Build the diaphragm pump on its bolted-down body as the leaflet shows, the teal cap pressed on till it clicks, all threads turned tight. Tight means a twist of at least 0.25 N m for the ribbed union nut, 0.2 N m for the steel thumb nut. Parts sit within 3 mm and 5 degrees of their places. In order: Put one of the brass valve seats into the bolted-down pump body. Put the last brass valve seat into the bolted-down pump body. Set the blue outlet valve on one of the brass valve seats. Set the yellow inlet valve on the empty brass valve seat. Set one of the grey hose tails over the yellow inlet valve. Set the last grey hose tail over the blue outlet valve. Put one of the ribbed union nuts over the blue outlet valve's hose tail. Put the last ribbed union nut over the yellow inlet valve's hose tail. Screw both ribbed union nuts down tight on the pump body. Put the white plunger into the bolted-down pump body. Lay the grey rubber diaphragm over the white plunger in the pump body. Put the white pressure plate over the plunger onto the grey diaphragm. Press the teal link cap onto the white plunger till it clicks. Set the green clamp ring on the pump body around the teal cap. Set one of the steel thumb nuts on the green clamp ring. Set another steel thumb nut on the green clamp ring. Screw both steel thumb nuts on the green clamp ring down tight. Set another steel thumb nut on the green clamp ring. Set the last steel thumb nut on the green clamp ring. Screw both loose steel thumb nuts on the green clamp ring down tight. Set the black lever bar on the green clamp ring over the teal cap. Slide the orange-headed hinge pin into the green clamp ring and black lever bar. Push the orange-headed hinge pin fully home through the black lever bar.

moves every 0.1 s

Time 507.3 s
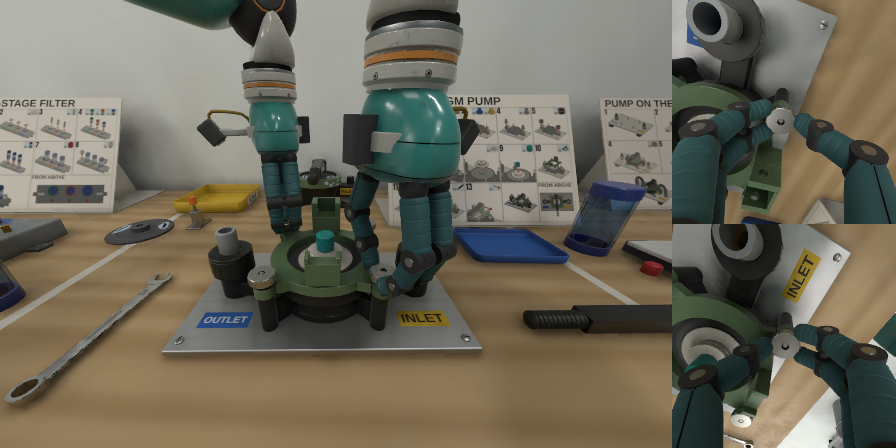C525 R512531293500600500543500409017t500482645i512516646m488516646e584460284 L479530324500600500482500598017t500517645i512482646m488483646e418459284 E500525

R501499500499558500500t500509496i500493497 L500499500501557500500t500493497i500506498m500505498
R501499500500558500500t500510496m500493497 L500499500501557500500t500492497i500507498m500506498
R500500499500555501500t500508497i500494498m500494498 L500499500500555500500t500493497i500505498
R500499499499544501500t500502499i500498499m500498499e501496499 L500499500500545500500t500498499i500501499m500502499
R500499500499528500500t500499500i500501500m500501500 L499499501501528500500t500501500i500499500m500499500
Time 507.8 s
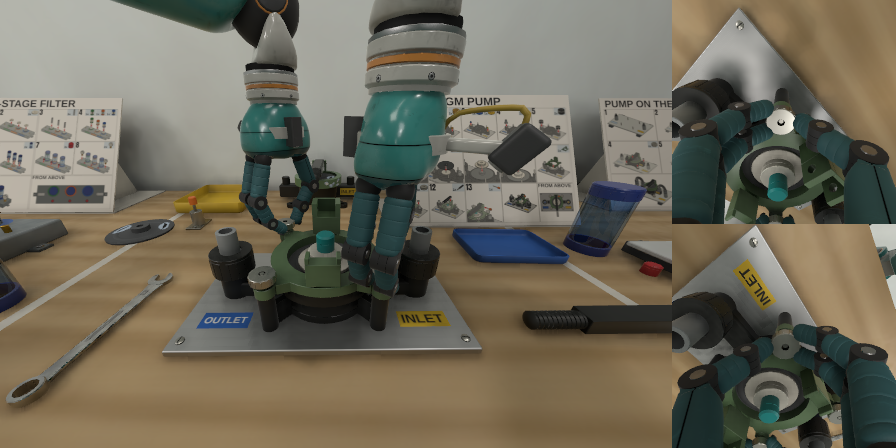C525 R512531293499600500446500416016t500482645i512516646m488515646e585460284 L479531324500600499573501568017t500517644i512483646m488483646e418460284 E500525

R500499500500504500500t500498500i500503500m500503500 L499499501501504500500t500502500i500497500m500497500
R500499500500481500500t500497500i500503500m500503500 L499499501500481500500t500503500i500497500m500497500
R500500500500462500500 L499500501500461500500t500502500
R499501500501448499500 L500501501499448500500i500499500
R499500500501443499500 L500500500499443500500t500501500
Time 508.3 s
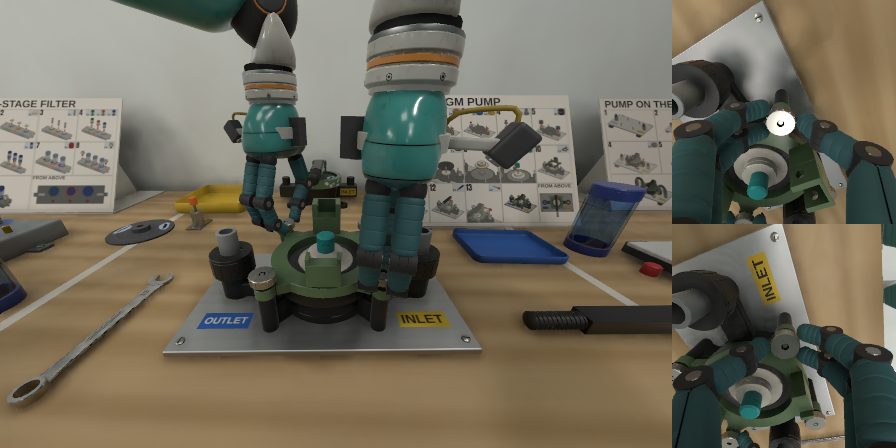C525 R512531293500600500486500401023t500479645i512519646m488519646e584460284 L479531325500600500538500592023t500520645i512480646m488480646e418460284 E500525

R499500500501443500500i500501500m500502500 L499499500500443500500e500493500
R500500500501443500500t500499501i500502501 L499500500500443500500t500501500
R500500500501445500500t500502501i500498501m500497501 L500500499499445500500t500498501i500503501m500503501
R499499500501456500500t500503501i500497501 L500500500499456500500t500497501i500499501m500504501
R500500500500472499500t500505500i500496500m500496500 L499500500500472500500
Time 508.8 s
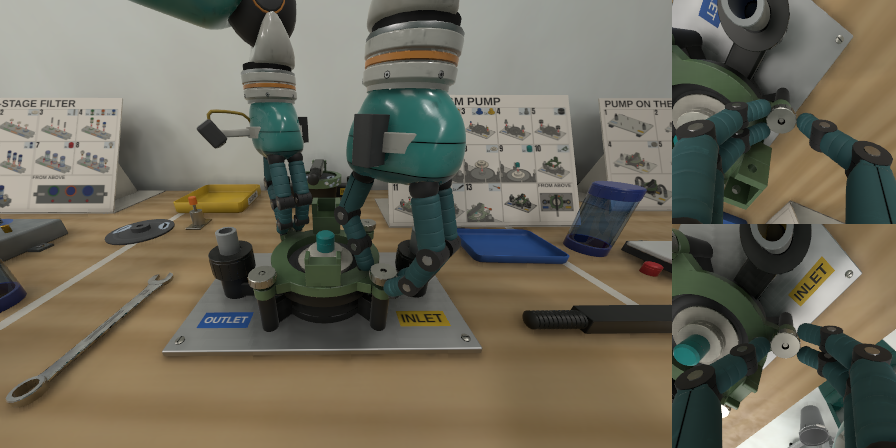C525 R512531293499600500576501435022t500480646i512519647m488518647e585461284 L479530324500600500443500582022t500519645i512481647m488481647e418457284 E500525

R500500500500496499500t500504499i500496499m500497499e499496500 L500499500500496500500t500498499i500502499m500502499
R500500500500519500500t500509497i500493498m500494498 L500499500500519500500t500493498i500508498m500506498
R501500500500539501500t500510496i500492497m500493497 L500500500500539500500t500491497i500510498m500508497
R501500500499551501500 L500500500500552500500t500492497i500508498
R501500500499556500500t500509497i500493498m500494498 L500500500501556500500t500492497
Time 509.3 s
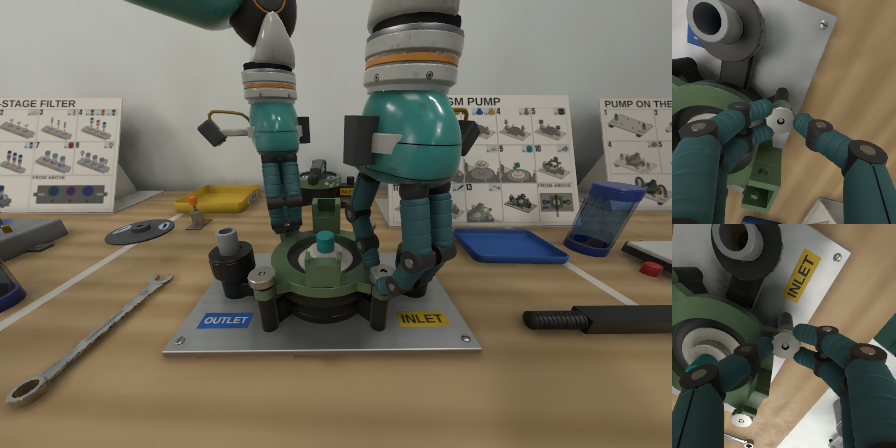C525 R512531293499600500542500409016t500482645i512516646m488515646e585461284 L479530324500600500482500598016t500516645i512483646m488484646e418459284 E500525

R501499500499558500500i500494498e499496500 L500500500501557500500
R501499500499557500500 L500500500501557500500
R501500500499555500500t500507498i500495499m500496499 L500500500501555500500t500494498i500505498m500505498
R500500499500544500500t500502499i500498499m500498499 L499500501501544500500t500498499i500502499m500502499
R500499499500528500500t500499500i500501500m500501500 L499500501500528500500t500501500i500499500m500499500
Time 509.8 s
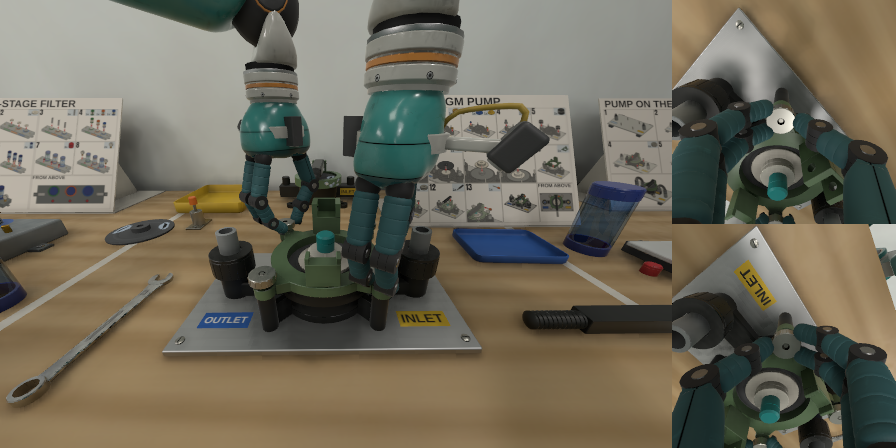C525 R512531293500600500452500413016t500483645i512516646m488516646e584460284 L480530324500600500569500573016t500517645i512483646m488484646e418461284 E500525

R500500500500504500500t500498500i500502500m500502500 L499500501500504500500t500502500i500498500m500498500e500497500
R500500500500481500500t500497500i500504500m500503500 L499500502500481500500t500503500i500496500m500496500e500495500
R499500500500462500500m500503500 L499500501500461500500t500503500
R499500501500449500500e500499500 L499500501500448500500i500498500
R499500501501444500500m500502500 L499499500500444500500
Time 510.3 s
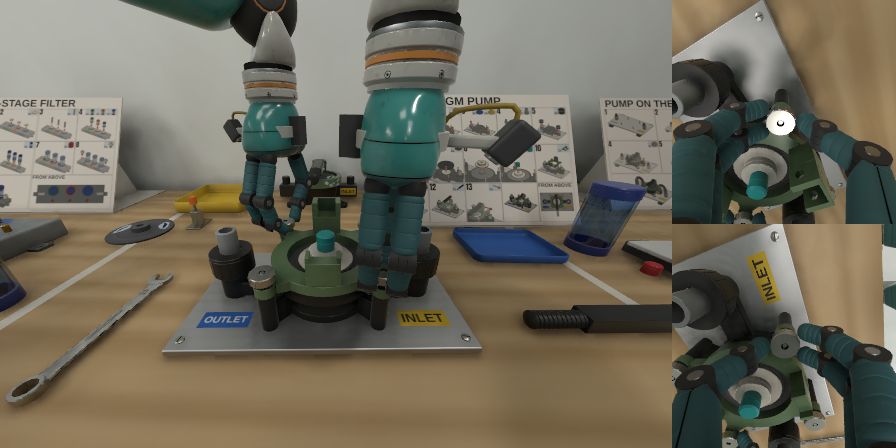C525 R512531293500600500476500403023t500479645i512520646m488519646e584460284 L479530324500600500547500588024t500520645i512479646m488480647e418459284 E500525

R500499500501443500500t500499500i500501500 L500499500499443500500t500501500m500499500
R500500499501442499500m500502500 L500500500499442500500t500501500
R499500500501445500500t500504500i500496500m500496500 L500500500499445500500t500497500i500503500m500504500
R499500500500456500500t500503499i500498499m500498499 L499500500500457500500t500496500i500504500m500505500
R500500500500470500500t500507498i500495499m500494499 L499500500500470501500
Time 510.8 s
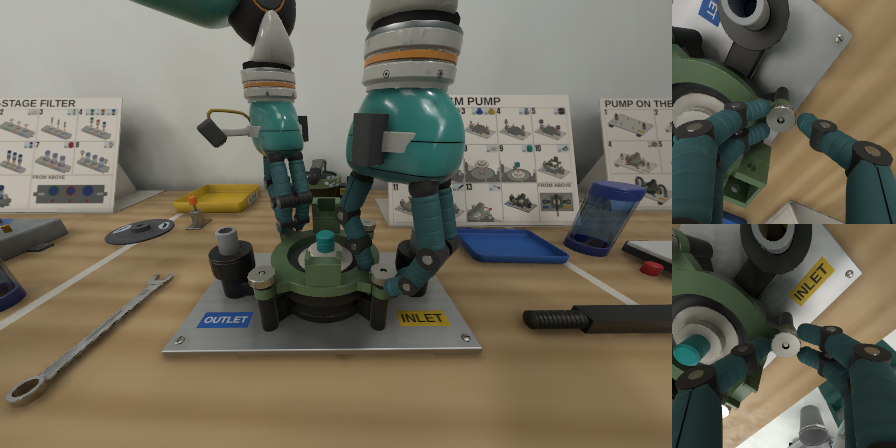C525 R512531293500600500576500435021t500480645i512519646m488518646e584461284 L479530324500600500443500582021t500519645i512481646m488481647e418458284 E500525

R500500499501484500500t500501500i500499500m500499500 L500500500500484500500t500499500i500501500m500501500
Rt500506498i500495499m500496499 Lt500496498i500503499m500504498
R500500500t500511496i500492498m500493498 L500500500500500500500t500491496i500507497m500507497
Rt500514494i500490496m500490496 Lt500489496i500509497m500508497
R500500500500502500500t500513495m500491497 L500500500500502500500t500492497i500508498m500506498
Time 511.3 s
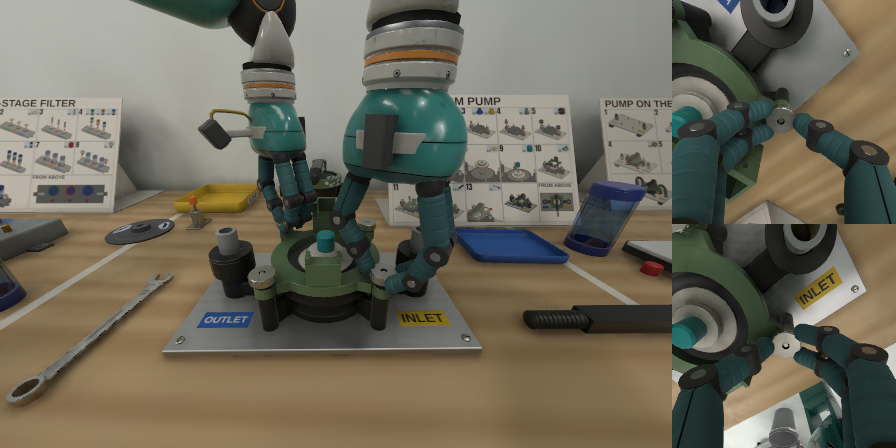C525 R511531293500600500584501446016t500483644i512516646m488515646e585461284 L479530324500600500432500573016t500516644i512482646m488484646e418457284 E500525

R500500500499512499500t500513495i500490497m500491497 L500500500500512500500i500507498
R500500500499524499500e498496500 L500500500499524500500
R501500500500539500500 L501500500500539500500
R501500500500551500500 L501500500500551500500
R501501500499556500500 L500500499500556500500
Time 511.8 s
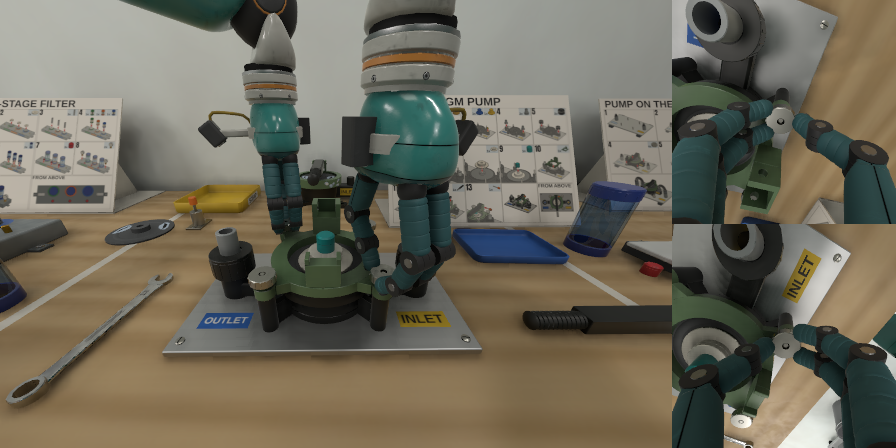C525 R512531293501600500542500409015t500483644i512516646m488515645e584460284 L479531324500600499482501598016t500516644i512482646m488484646e418459284 E500525

R501500500499557501500 L500500499501557500500t500492497i500508497m500507498
R501500500500557501500e501496500 L500500500501557499500t500490497i500509498m500508498e499500500
R501500499500555500500t500509497i500493498m500494498 L500500500500556499500t500492497i500507498m500506498
R500500499499545500500t500503499i500498499m500498499 L499500500500545500500t500497499i500502499m500502499
R500500500499528500500t500499500i500501500m500501500 L499500500501528500500t500501500i500499500m500499500
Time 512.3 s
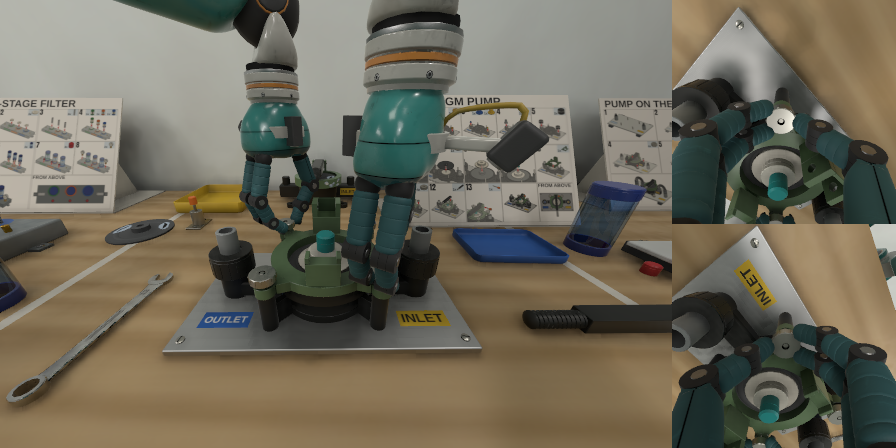C525 R512531293500600500446500416016t500483645i512516646m488515646e584459284 L480530324500600499573501568016t500516645i512483646m488484646e418460284 E500525

R500500500500504500500t500498500i500502500m500502500 L499500501501504500500t500502500i500497500m500497500
R500500500500481500500t500497500i500503500m500503500 L499500501500481500500t500502500i500497500m500497500
R499501500500462500500m500502500 L499500501500461500500
R499500500500449500500 L499500501500448500500i500499500
R499500500501443500500 L500500500499444501500
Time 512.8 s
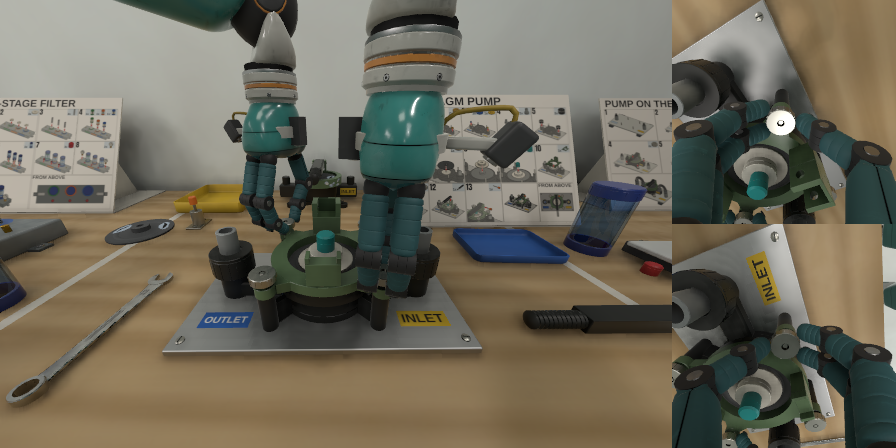C525 R512531293500600499486499401023t500479645i512519646m488519646e584460284 L479530324500600500538500593022t500519645i512480646m488480646e418460284 E500525

R499500500501443500500e499498500 L500500500499443501500
R500500500501443500500i500501500m500501500 L500500500500442500500
R500499500501445500500t500503501i500497501m500498501 L499500500500445500500t500498501i500503501m500503501
R500500500500456499500t500501500i500499500m500499500 L499500499499457500500i500504501e501494500
R499500500500472499500t500506498i500495499m500495499 L500500500499472500500m500503501
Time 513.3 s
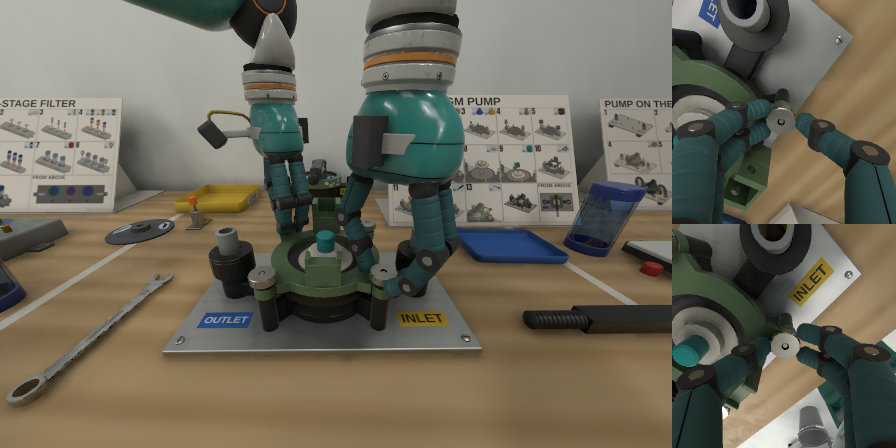C525 R512531293500600500576499435021t500481645i512519647m488518646e584460284 L479530324500600500443500582020t500518645i512481647m488481647e418457284 E500525

R500500500500496500500t500511496i500491497m500492497 L500500500500496500500t500496499i500502499m500503499
R500500500500519501500t500515494i500488496m500489496 L500500500500519500500t500491496i500505497m500506497
R501500500500539500500t500513495m500490497 L500500500500538500500t500494497i500503498m500503498
R501500500500551500500 L501500500501551500500t500494498i500505499m500504499
R501500500500556500500e500496499 L501499500501557499500t500494498i500506499m500505499
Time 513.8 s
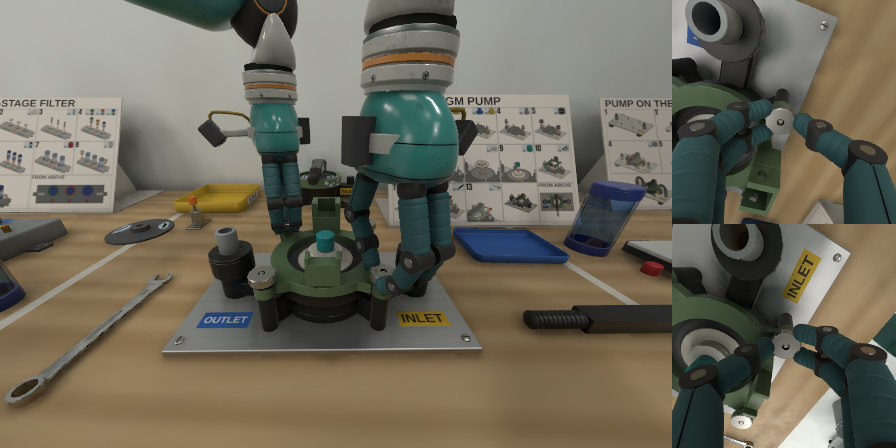C525 R512531293500600500542500409015t500483644i512516646m488515645e584461284 L479531324500600500481500598017t500516645i512482646m488483646e418458284 E500525

R501500500499557500500 L501499500500558499500t500491497i500508498m500508498
R501500500499557500500 L500499500500557500500t500490496i500508497
R501500500500555501500t500510497i500493498m500493498 L500500500501555500500t500493497i500506498m500506498
R500499500500544500500t500503499i500498499m500498499 L500500500501544499500t500498499i500502499m500502499
R500499500500529500500t500499500i500501500m500501500 L499499500500528499500t500501500i500499500m500499500
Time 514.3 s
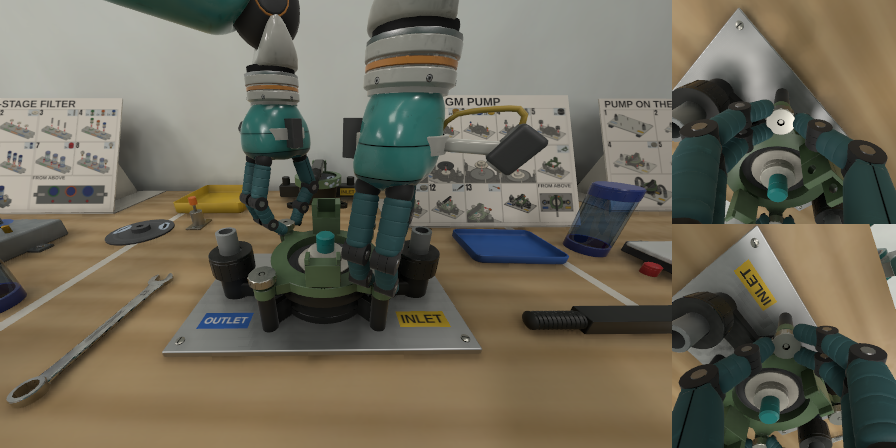C525 R512531293500600500446500416016t500483645i512516646m488516646e584460284 L479531324500600499573501568016t500517645i512483646m488483646e418461284 E500525

R500500500500504500500t500498500i500502500m500502500e500497500 L499499501500504500500t500502500i500497500m500497500
R500500500500481500500t500497500i500502500m500503500e500497500 L499500501500481501500t500503500i500496500m500496500
R499500500500462500500 L499500501500461501500t500503500i500496500m500496500
R499500500500449500500 L500500500500449500500i500498500
R500500500500443500500t500500499 L500500500500444500500t500502500e500494500
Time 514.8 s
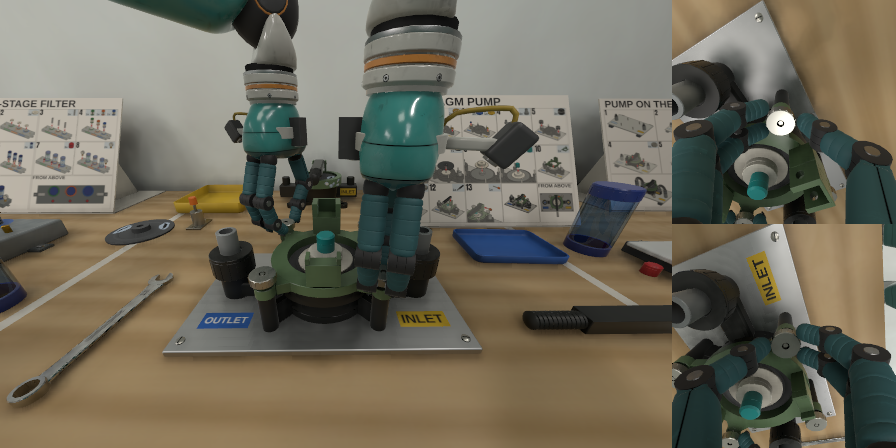C525 R512531293500600500485500401022t500479645i512519646m488519646e584460284 L479530324500600500539500592025t500521645i512479646m488479647e418460284 E500525

R499500500501442500500i500501500m500501500 L500500500499442500500
R499500500501443500500 L500500500499443501500
R499500500501445499500t500501501i500497500m500497500 L499500500500445501500t500496500i500504500m500504500
R500500500500456499500 L499500499500456500500m500505500
R500500499500471500500t500502501 L499500499500471500500i500504500m500505500
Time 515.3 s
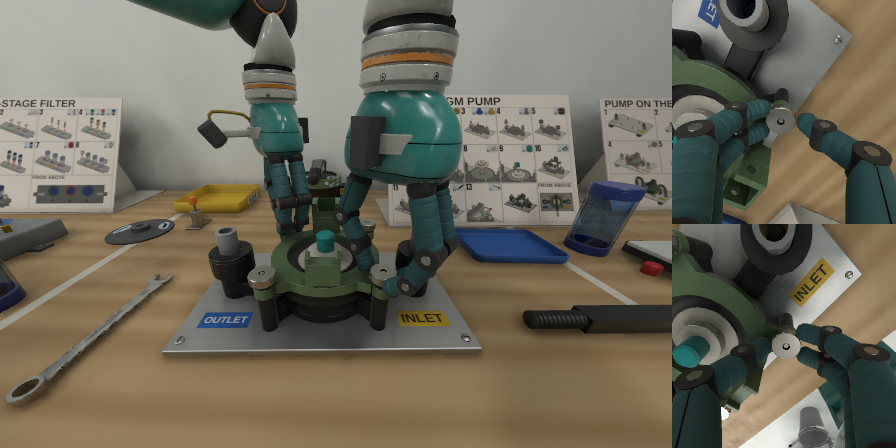C525 R512531293501600500576499435021t500480645i512518646m488518646e584461285 L479530324500600500443500582021t500519645i512481646m488481647e418458284 E500525

R500500500500496500500t500499500i500499500m500501500 L500500500500496500500m500502499
R500500501500519500500t500504499i500497499m500498499e500496500 L501500501500519500500t500493497i500505498m500506498
R500500501500539500500t500508497i500494498m500495498 L501500501500539500500t500488495i500509497m500509497
R500500500500551500500t500505498i500496498m500496499 L500500500500551500500t500487495i500510496m500509497
R500500500500556501500t500505498i500495498m500495499 L500499500500556499500t500487495i500511496m500509497
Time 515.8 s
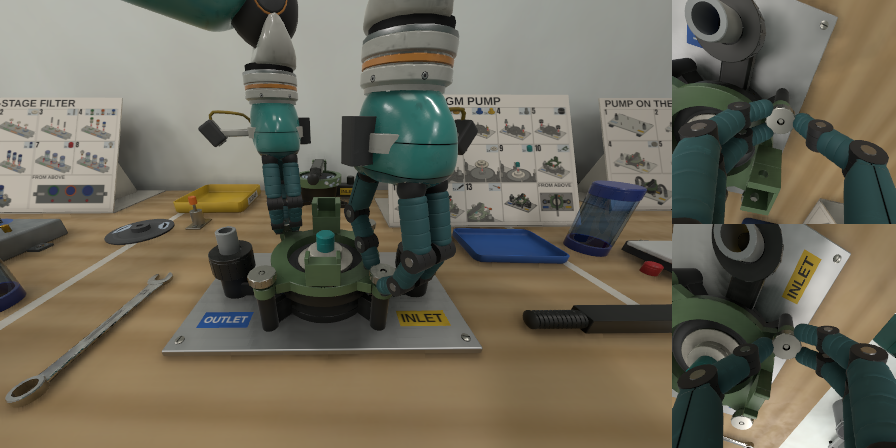C525 R512531293501600500542499409017t500482644i512517646m488517646e584460284 L479530324499600499482500598016t500516644i512483646m488484646e418459284 E500525

R500500500500557501500t500506498i500494498m500494498 L500499500500557499500m500509497
R500499500499557500500t500508497i500493498m500493498e500496499 L500499500501557499500e500500500
R500499500499555500500t500506498i500494498m500495498 L500499500501555500500t500491497i500508498m500507498
R500500500500544500500t500502499i500498499m500499499 L500499500501544500500t500497499i500503499m500502499
R500500500500528500500t500499500i500501500m500501500 L499499501500528500500t500501500i500499500m500499500
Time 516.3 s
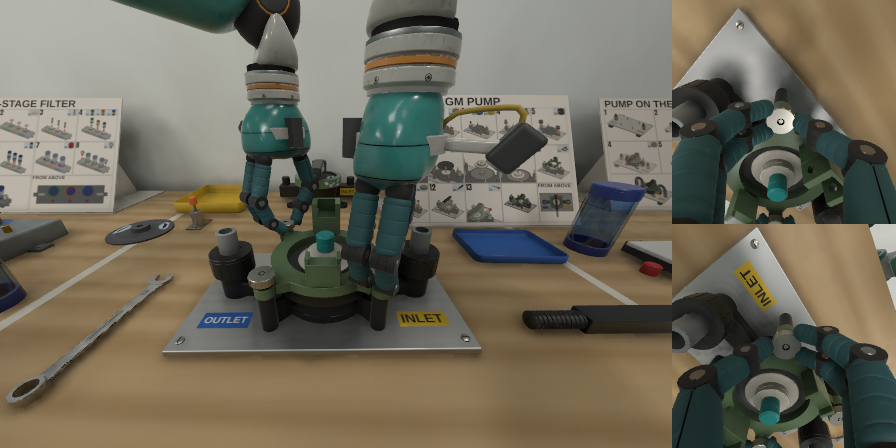C525 R512531293501600500447500415017t500482644i512516646m488517646e584460284 L480531324499600499573501568016t500516645i512483646m488483646e418460284 E500525

R499499500500505500500t500498500i500503500m500503500 L499500501500504500500t500502500i500498500m500498500
R499499501500481500500t500498500 L499500501500481500500t500503500i500497500m500497500
R499500501500461500500 L499500501500461500500
R500501500500449500500 L499500501500449500500
R500501500500444500500 L500500500500444500500
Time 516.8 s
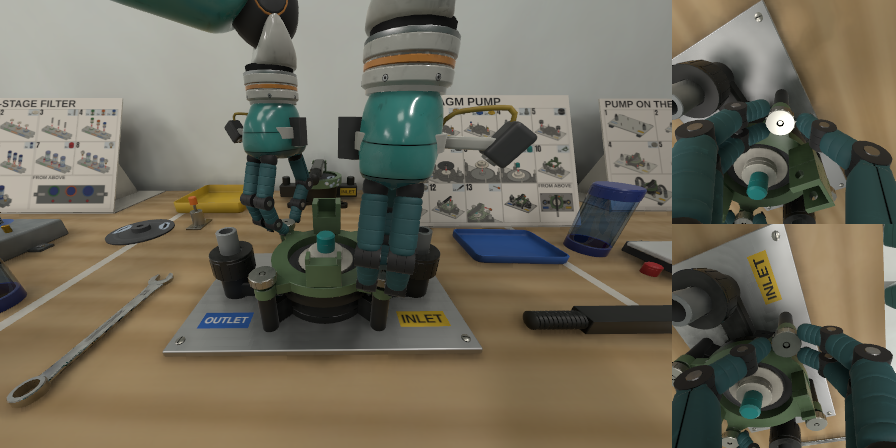C525 R512531294500600500486500401023t500480644i512519646m488519646e584460284 L479530325500600500539500592023t500520645i512480646m488480646e418460284 E500525

R500500500501442500500t500499500i500501500m500501500e499498500 L500500499499442501500
R499500499501443500500t500499501 L499500500499443501500
R499500499501445500500t500502501i500497501m500498501 L499500500500445500500t500497500i500504500m500504500
R500500500500456500500t500503501m500497501 L500500500500456500500t500498500i500502500m500502500e500494500
R500500500500470499500t500504500 L500500500499471500500t500493498i500505499m500505499
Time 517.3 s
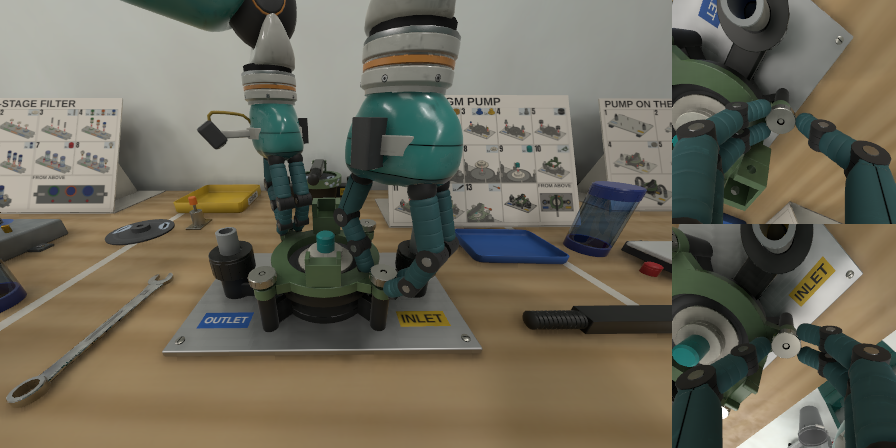C525 R512531293500600499576500435021t500480645i512519647m488519646e584461284 L479530324500600500443500582020t500519645i512481646m488481647e418458284 E500525

R500500500500484500500t500503499i500498499m500499499 L500500500500484500500t500499500i500501500m500501500
Rt500508497i500494497m500495498 Lt500495499i500504499m500504499
Ri500493497 Lt500493497i500507498m500505498
Rt500507497m500495498 Lt500492497m500506498
R500499500500502500500t500508497i500494498m500494498 L500499500500502500500
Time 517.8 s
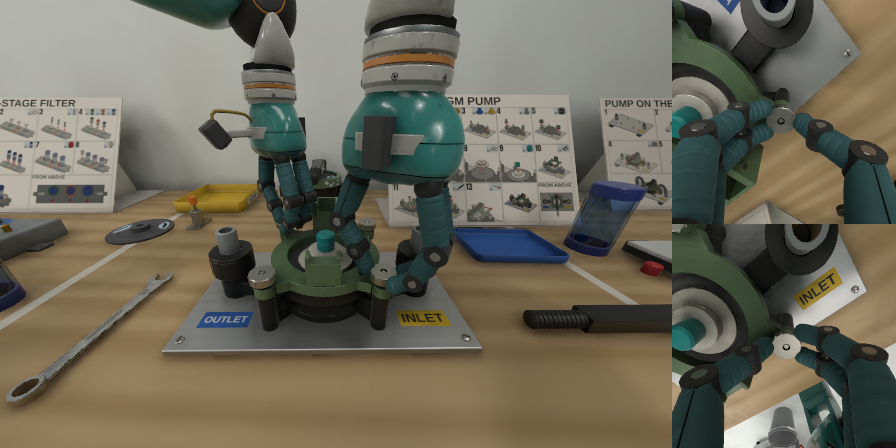C525 R511531293500600499584500446017t500483645i512517646m488517646e584461284 L479530324500600500432500573017t500516645i512482646m488484646e418457284 E500525

R500499499501512500500i500493498 L500499500500512500500t500492497i500508497m500506498
R501498499501524500500t500510496i500492497m500493498 L501499499500524500500
R501498499500539500500 L501499499500539500500
R501499500500552500500t500512495i500491497m500492497e499496499 L501499500500552500500i500507498m500505499
R501499500500557500500t500513495i500491497 L500499500501556499500
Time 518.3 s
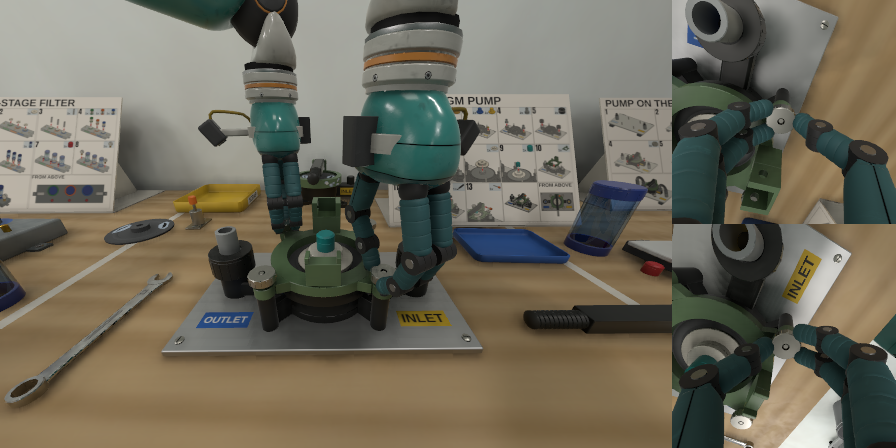C525 R512531293500600501542500409016t500483645i512516646m488516646e584460284 L479530324499600499482501598016t500516645i512483646m488484646e418458284 E500525

R501498499500557501500 L500499499501557499500t500491497i500508498m500506498
R501499499499557501500m500492497 L500499499501558500500i500509497m500507497
R500499499499555501500t500510496i500494498m500494498e500497500 L500499500501555500500t500492497i500507498m500505498
R500498499500544501500t500503499i500498499m500498499 L500499500500544500500t500497499i500502499m500502499
R500498499500528500500t500499500i500501500m500501500 L499499500500528500500t500501500i500499500m500499500
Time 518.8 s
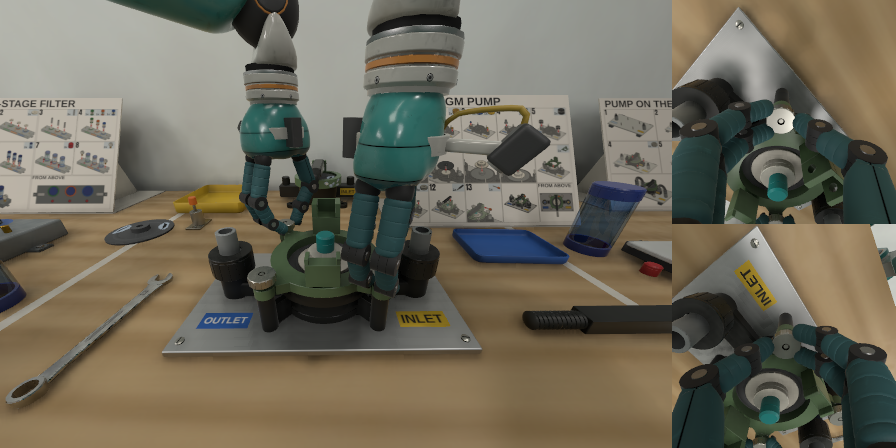C525 R512531293500600501446501416016t500483645i512516646m488516646e584459284 L480531324500600499573501568016t500516645i512483646m488484646e418461284 E500525

R500499500500504500500t500498500i500502500m500502500 L499499501500504500500t500502500i500497500m500497500
R499499500500481500500t500497500i500503500m500503500 L499500501500481500500t500503500i500497500m500496500
R499500500500462500500 L499500500500462500500i500497500
R500501500500449499500 L499500500500449500500i500499500
R500500500500444499500 L500500500500443501500e501494500
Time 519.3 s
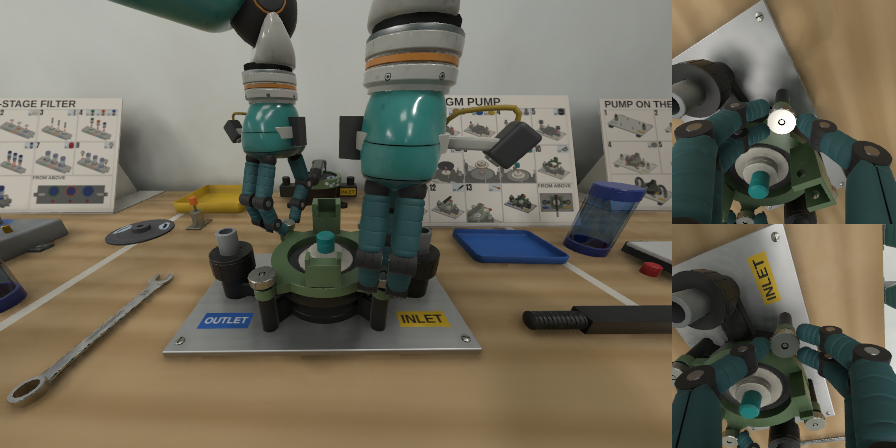C525 R512531293500600500486500401023t500479645i512519646m488519646e584460284 L479530324500600500539500592023t500520645i512479646m488480646e418460284 E500525

R499500500501443499500 L500500500499442501500t500501500
R499500500501443499500i500501500 L500500500499443500500t500502500i500499500m500499500
R500500500500445499500t500504500i500497500m500497500 L499500500500445500500t500497500i500504500m500503500
R500500500500456500500t500502499i500499500m500499500e500498500 L499500500500456500500i500505500
R500500500500472500500t500507498i500495499m500496499 L500500500500472500500m500504500
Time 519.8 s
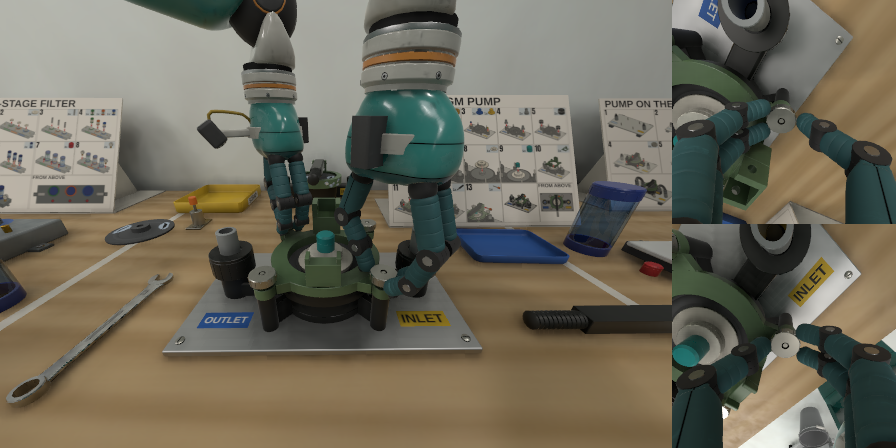C525 R512531293500600500576500435021t500481645i512518646m488518646e584460284 L479530324500600500443500582021t500519645i512481647m488481646e418458284 E500525

R500499500500496500500t500511496i500492498m500493498 L500500500500496500500t500499500i500501500m500501500
R500499500500519500500t500513495i500490497m500491497 L500499500500519500500t500495498i500503499m500503499
R501500500500538500500 L500500500500539500500t500491496i500506497m500505498
R501499500500551501500t500513495i500490497m500491498 L501500500500552500500e501501500
R501499500500557501500 L501500500500557500500t500491497i500508497m500507498
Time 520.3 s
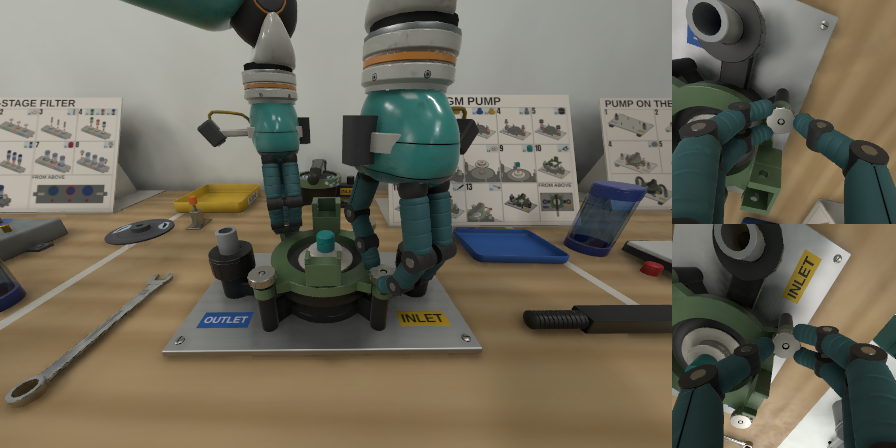C525 R512531293500600500543500410016t500483644i512516646m488516645e584460284 L479530324500600500482500598017t500517644i512483646m488483646e418459284 E500525

R501499500500558501500 L501499500501557499500t500490497i500509498m500508498
R501500500499557501500t500513495e500496500 L500499500501557499500t500489496i500510497m500509497
R501500500499555500500t500510497i500493498m500494498 L500499500501555500500t500491497i500508498m500507498
R500499499500544500500t500503499i500498499m500498499 L500500500501544500500t500497499i500502499m500502499
R500500499500528500500t500499500i500501500m500501500 L500499500500528500500t500501500i500499500m500499500
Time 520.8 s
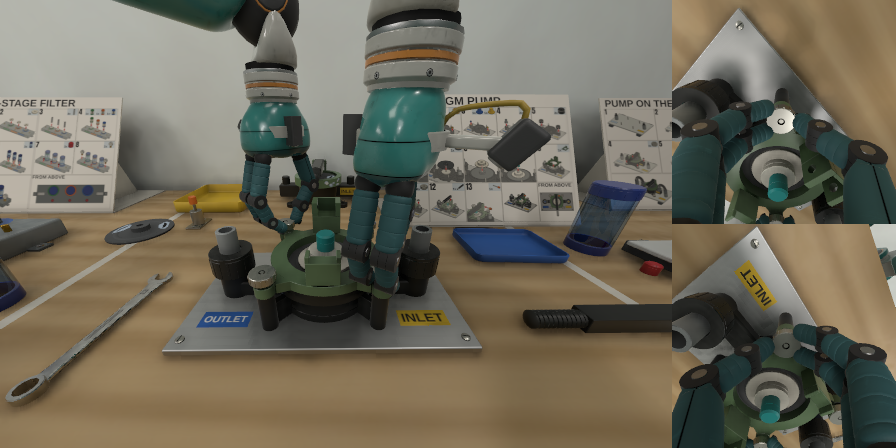C525 R512530293501600501446501416016t500483645i512516646m488516646e584459284 L479530324500600500573500568016t500517645i512483646m488483646e418460284 E500525

R500500500500504500500t500498500i500502500m500502500 L499499501500504500500t500502500i500497500m500497500
R500500500500481500500t500497500i500503500m500503500 L499500501500481500500t500502500
R499500500500461500500 L499500501500461500500
R499500500500448499500 L500500500499448500500e502494499
R499500500500444499500t500500499 L500500500499444500500
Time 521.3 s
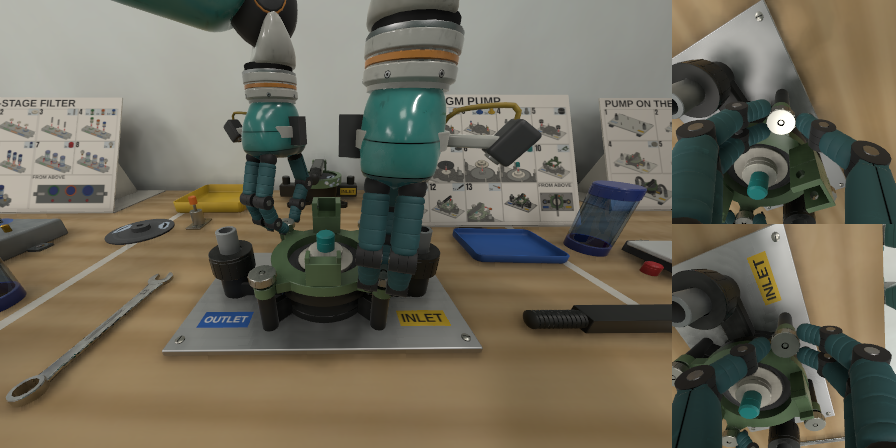C525 R512531293501600500486500401023t500479645i512519646m488519646e584460284 L479530324500600500538500592022t500519645i512481646m488480646e418460284 E500525

R500500500501443500500i500501500m500501500 L500500500500443501500
R500501500501443500500t500499500i500502500m500502500 L500501499499443501500
R500499501501445499500t500502501i500497500m500497500 L500499500499445500500t500498500i500504500m500503500
R499500500500456499500 L499500500500457500500
R499500499500472500500t500503500 L499500500500472500500i500503500
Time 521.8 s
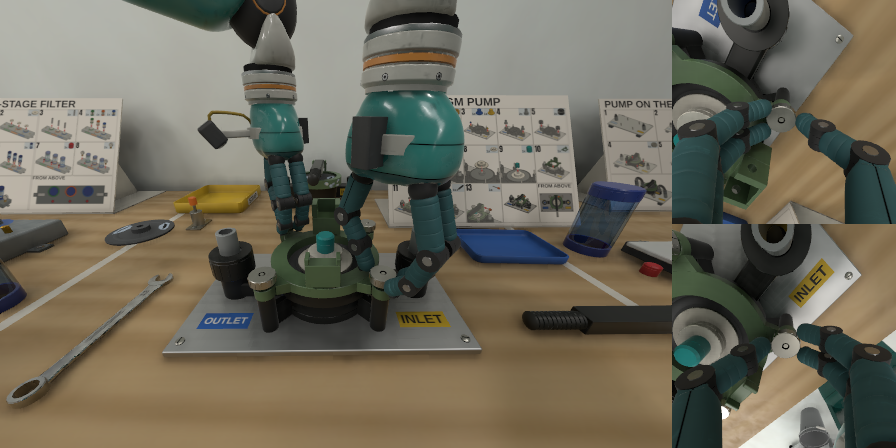C525 R512531293500600501572500430022t500480645i512519646m488519646e584461284 L479531324500600500448500586021t500519645i512481646m488481646e418458284 E500525

R500500500500496500500m500499500 L500500500500495500500t500496499i500502499
R501500501500519500500t500507497i500495498m500496498e500496500 L500500500500519500500t500491497i500505498m500504499
R501500501500539500500i500494498m500495498 L501500501500539500500t500488495i500508497m500507497
R501499500500552501500t500508497i500494498m500494498 L501500501500552500500t500491496i500506498m500505498
R501499500500557501500t500508497i500494498 L501499500501557500500t500492497i500508498m500507498
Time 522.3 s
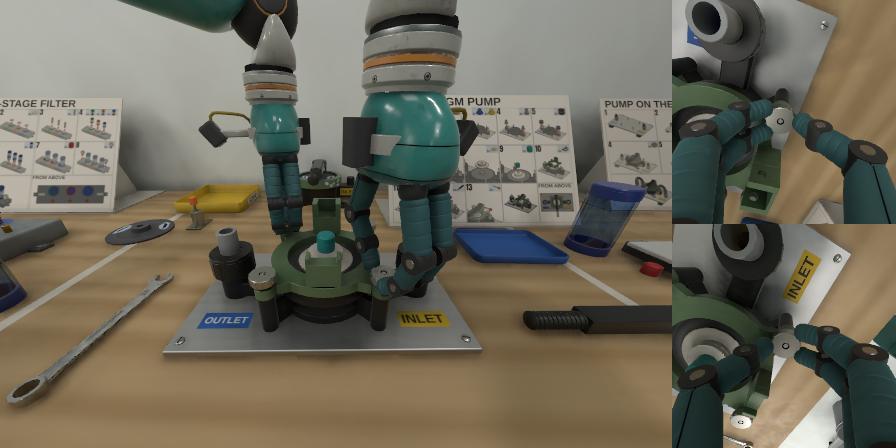C525 R512531293500600501542500409017t500482645i512517646m488516646e584460284 L479531324500600499482501598016t500516644i512483646m488483646e418459284 E500525

R501499500499557501500t500510497i500493498m500493498 L501499499501558499500t500491497i500509497m500508498
R500499500499557501500t500511496i500492497m500492497e499496500 L500499500501557499500t500489496i500511496m500509497
R501499500499555500500t500509497i500493498m500494498 L500499500501555500500t500490497i500508498m500507498
R501499500500544500500t500502499i500498499m500498499 L500499500501544500500t500497499i500502499m500502499
R500499500500529500500t500499500i500501500m500501500 L500500500500528500500t500501500i500499500m500499500e501498500
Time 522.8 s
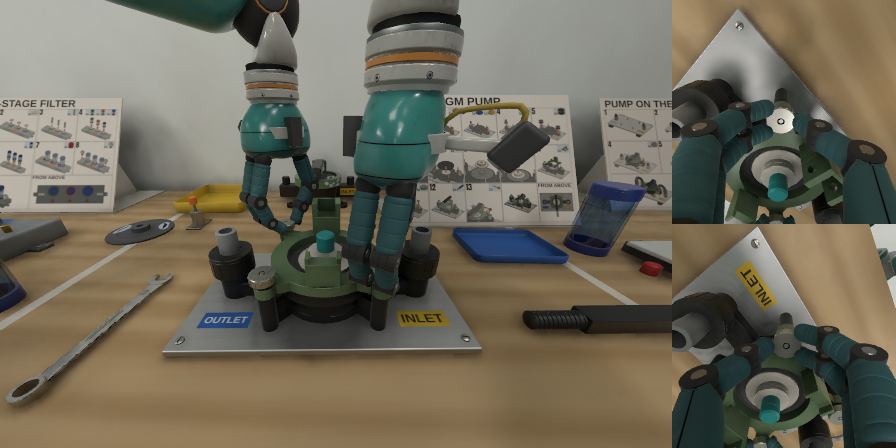C525 R512531293501600501446501416017t500483645i512517646m488516646e584459284 L480530324500600500573500568016t500516645i512483646m488483646e418461284 E500525

R500500500500504500500t500497500i500502500m500502500 L499500501500504500500t500502500i500497500m500497500
R500500500500481500500t500497500i500502500m500502500 L499500501500481500500t500503499i500497500m500497500
R499500500500461500500 L499500501500461500500
R499500500500448500500t500499500 L500500500499448500500i500498500
R499500500500444499500 L500500500499444500500t500501500
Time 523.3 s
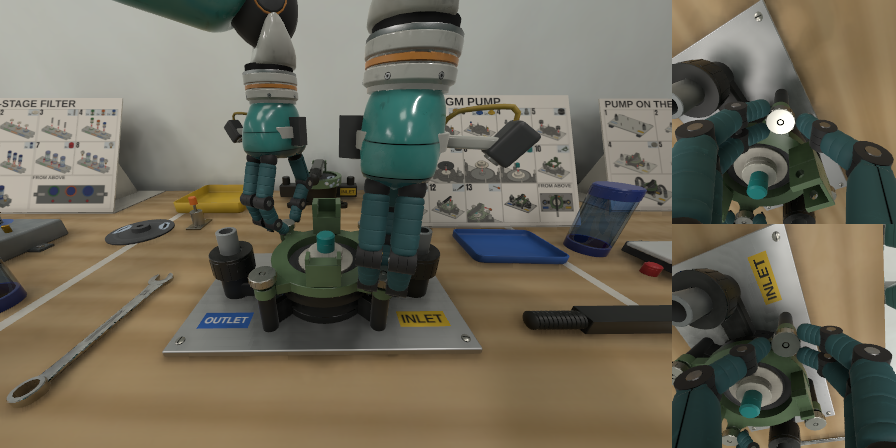C525 R512531293500600500486500401023t500479645i512519646m488519646e584460284 L479530324500600500538500592023t500520644i512480646m488480646e418460284 E500525

R500500500501443499500i500501500m500501500 L499500500499443501500t500502501
R500500500501443499500t500499500i500502500m500502500e500498500 L499500500499443501500
R500500500501445499500t500503501i500497501m500497501 L500500500500445500500t500498501i500504500m500503501
R499500500500456500500 L500500500500456500500t500496500
R499500499500470500500i500496500 L499500499500470500500t500496500i500505500m500504500
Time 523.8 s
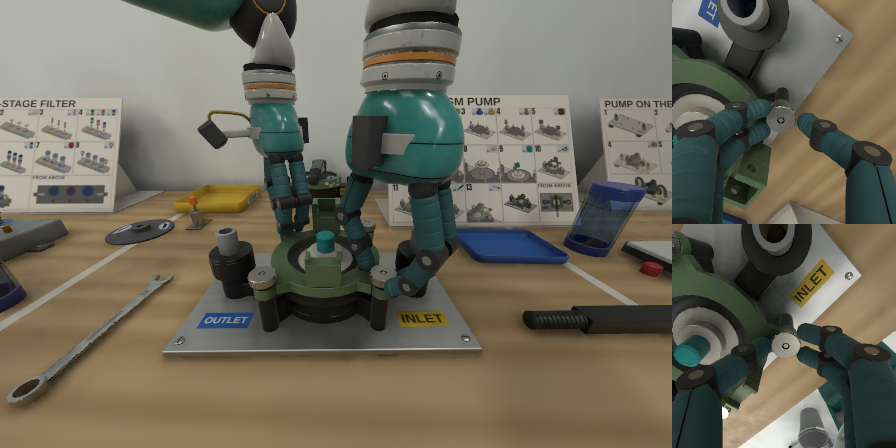C525 R512531293500600500576500435021t500481646i512519647m488518647e584460284 L479531324500600500443500582021t500519645i512481646m488481647e418458284 E500525

R500500500500485500500t500503499i500497499m500498499 L500500500500485500500t500497499i500502499m500502499
R500500500500495500500t500508496i500494497m500495497 L500500500500495500500t500494497i500504498m500505498
Rt500509496i500493497m500494497 Lt500493497i500505498
Rt500507497i500495498m500495498 Lt500492497i500506498m500505498
R500499500500502500500t500509496i500493497m500493497 L500499500500502500500
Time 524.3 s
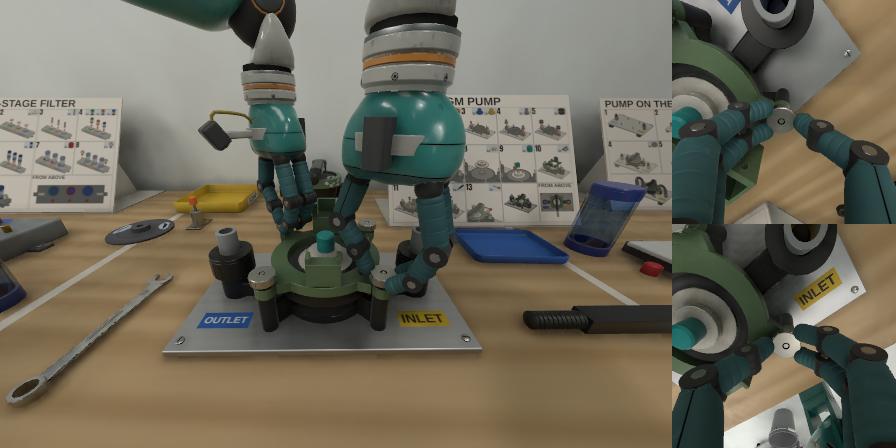C525 R512531293500600500584500446016t500483645i512516646m488516646e584461284 L479531324500600500432500573017t500517644i512483646m488483646e418458284 E500525

R500499500500512500500t500511495i500492497m500492497 L501499500500512500500t500492497i500507498m500506498
R501499500500524500500t500513495i500490497m500491497 L501499501500524500500
R501499500500539501500m500490497 L501499500500539500500e502499500
R501499500499551501500 L501499500501551500500
R501500500499556501500e500496500 L501499500501557500500
